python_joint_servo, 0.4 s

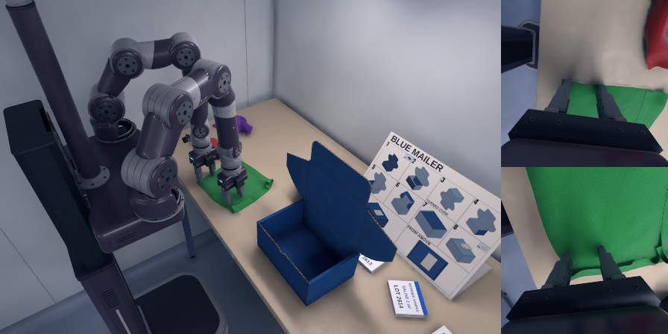R joints -26 37 41 97 -2 5 108, 347 -50 18, 0 0 -100, 98 18 0, 50. L joints -17 35 42 107 -4 -4 -62, 316 109 17, -1 0 -100, 99 11 -1, 48. Torso joints 810. Base. Camera -64 -870 951, 38 65 -66, 85 -53 -3
right.servo_j([-0.453, 0.652, 0.713, 1.686, -0.030, 0.093, 1.877])
right.gripper.move(0.050)
left.servo_j([-0.299, 0.614, 0.741, 1.860, -0.077, -0.064, -1.082])
left.gripper.move(0.048)
torso.move(0.810)
base.move(0.000, 0.000, 0.000)

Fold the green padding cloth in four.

left.servo_j([-0.301, 0.623, 0.747, 1.853, -0.073, -0.071, -1.084])
